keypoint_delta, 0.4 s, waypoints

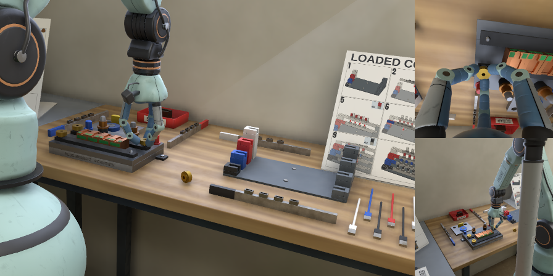R -117 329 980, 0 100 1, -69 0 72, 18, tips 0 -18 146, 14 8 146, -14 10 146. Base. Camera 381, 2 31 95, 100 -7 0

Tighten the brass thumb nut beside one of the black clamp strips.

R500499499470500505530500496t500515493i481490488m520487487 B500500500
